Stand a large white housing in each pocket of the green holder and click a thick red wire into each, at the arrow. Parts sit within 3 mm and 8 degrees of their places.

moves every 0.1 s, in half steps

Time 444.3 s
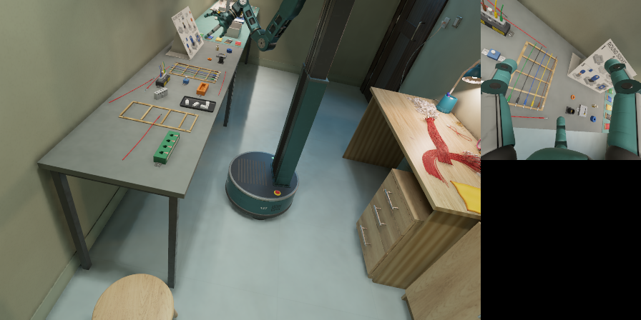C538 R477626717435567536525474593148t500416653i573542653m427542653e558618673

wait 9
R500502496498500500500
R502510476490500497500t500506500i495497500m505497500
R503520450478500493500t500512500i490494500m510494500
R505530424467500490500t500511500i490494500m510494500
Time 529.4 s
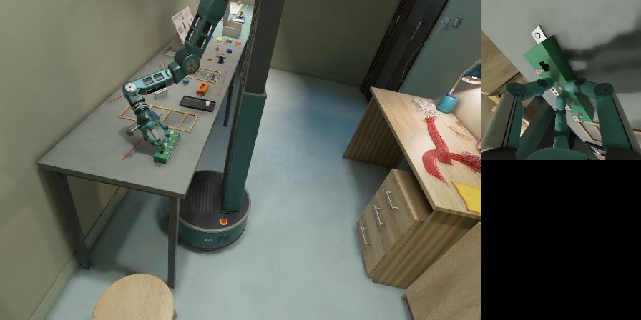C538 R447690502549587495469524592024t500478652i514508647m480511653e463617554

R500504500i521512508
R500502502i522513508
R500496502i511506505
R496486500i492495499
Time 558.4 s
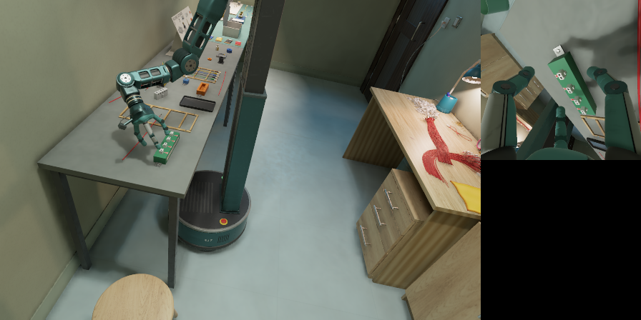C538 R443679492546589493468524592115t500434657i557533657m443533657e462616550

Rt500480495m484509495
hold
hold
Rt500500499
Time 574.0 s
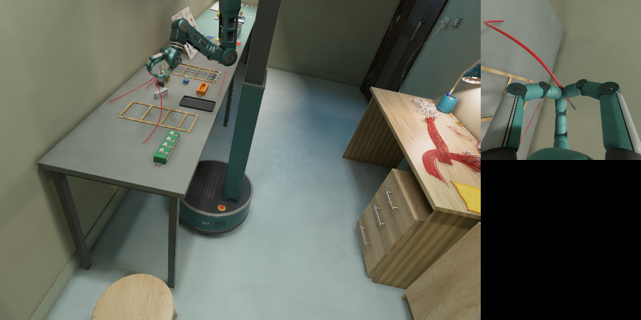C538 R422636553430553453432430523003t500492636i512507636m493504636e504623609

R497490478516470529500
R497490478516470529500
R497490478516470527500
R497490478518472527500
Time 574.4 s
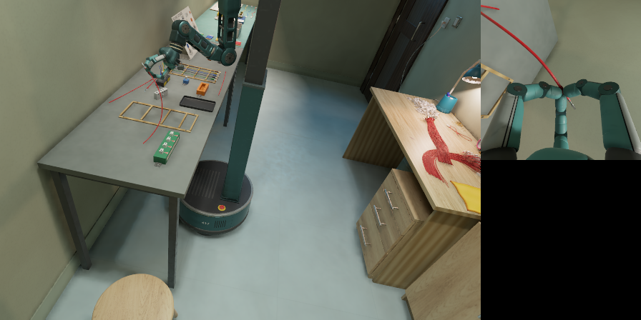C538 R422633548431545443446416499003t500492636i512507636m493504636e503623610

R500490476518472527500
R500488476518470527500
R499488478518470527500
R499488478518472527500
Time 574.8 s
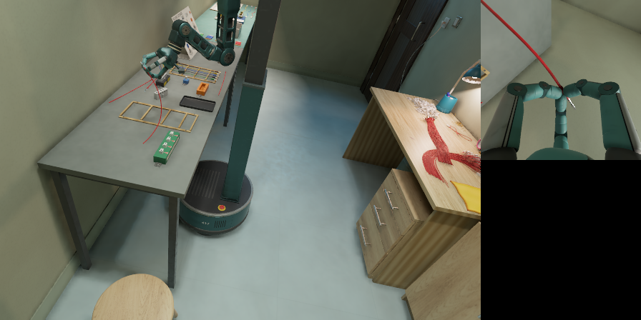C538 R422631542436540434468408476003t500492636i512507636m493504636e501623609

R500490476518472527500
R500490476518472527500
R501490478520472525500
R503492478522472525500
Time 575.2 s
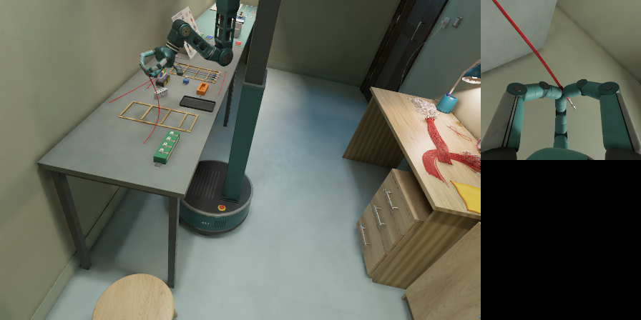C538 R422629537443538427493409458003t500492636i512507636m493504636e498623608

R503494478522472525500
R503494478522472525500
R503494478522472525500
R505494478523472523500
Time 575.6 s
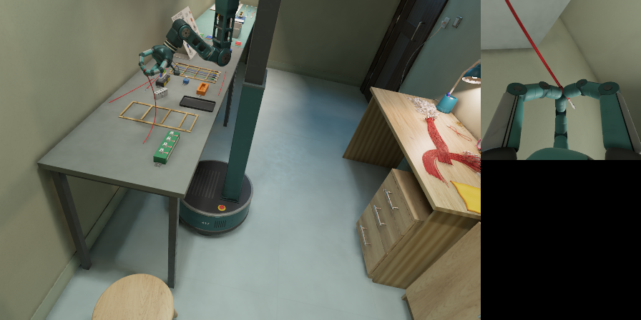C538 R423628532452541422521419445003t500492636i512507636m493504636e496624606

R507496480525472524500
R507496480525474524500
R505494480525474524500
R505494480525472524500
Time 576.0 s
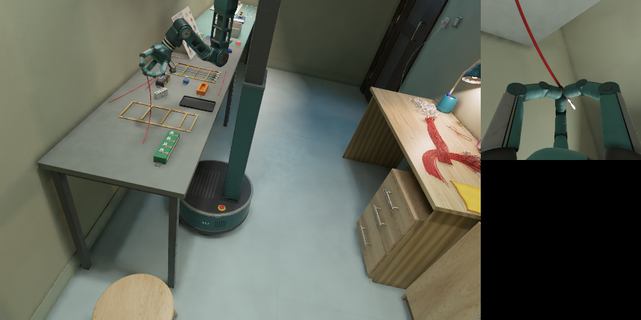C538 R425627528460548422546437438003t500492636i512507636m493504636e493624604

R507494478525474524500
R507492478525474524500
R507492480526474526500
R507490480526476526500
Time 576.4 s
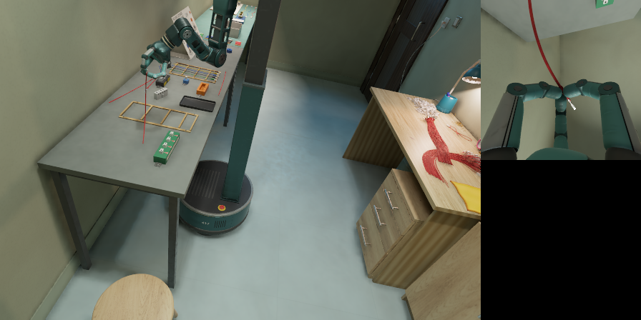C538 R426625523466556425568460439003t500492636i512507636m493504636e491623600

R509490481527476524500
R507488480527476524500
R507486480526476526500
R507482480526476526500
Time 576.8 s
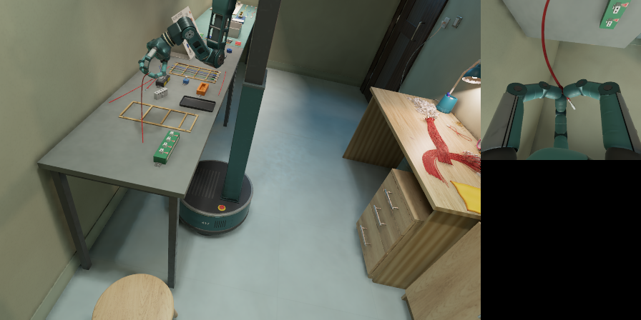C538 R428623519468565431584486447003t500492636i512507636m493504636e489623595

R509480481528478526500
R509480481528480526500
R509480481528480526500
R507480482531480524500
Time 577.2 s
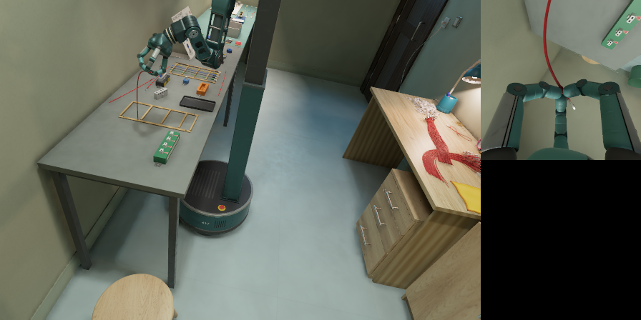C538 R430619515464573441591513461003t500492636i512507636m493504636e487622589

R509478485531480524500
R509478485530482526500
R509478487532484526500
R511478489533486524500
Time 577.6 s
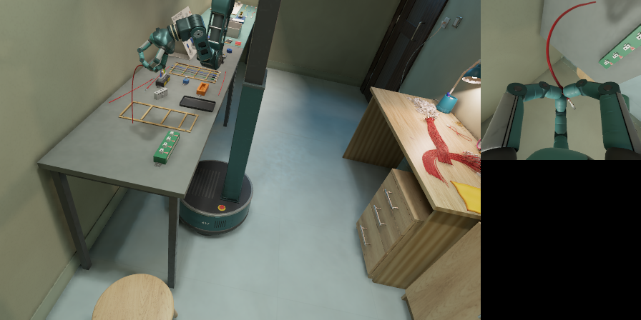C538 R432614513457578455590538479003t500492636i512507636m493504636e487620582

R511478491533486524500
R508484495533488522500
R504490498519494513500
R502496500506498504500
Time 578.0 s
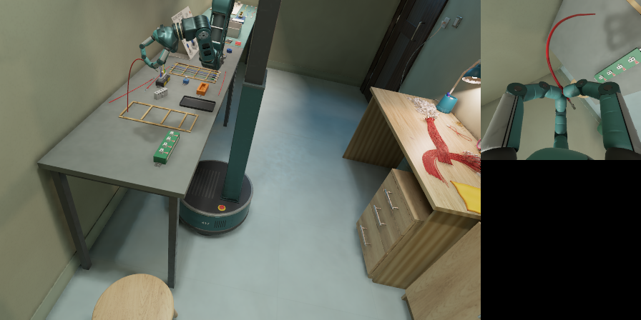C538 R433611512449579466585552493003t500492636i512507636m493504636e488619578

hold
hold
hold
hold
